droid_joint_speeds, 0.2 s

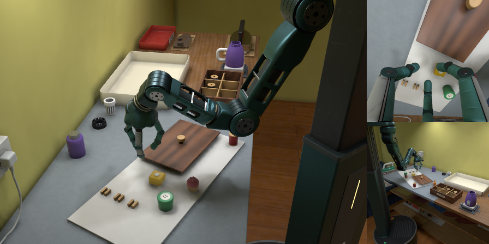R joints -66 20 106 -28 -95 -144, 304 372 905, 1 0 -100, -94 -33 0, 43, tips 0 -30 153, 26 15 152, -26 15 153. Torso joints 685. Base. Camera -584 822 1616, 70 -47 -53, -56 -83 -1

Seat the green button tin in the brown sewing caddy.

[-0.58, -0.10, 0.17, -0.09, -0.12, 0.12, 0.71, 0.000, 0.000, 0.000, 0.000, 0.000, 0.000, 0.000, 0.000, 0.000, 0.000, 0.000, 0.000, 0.00]
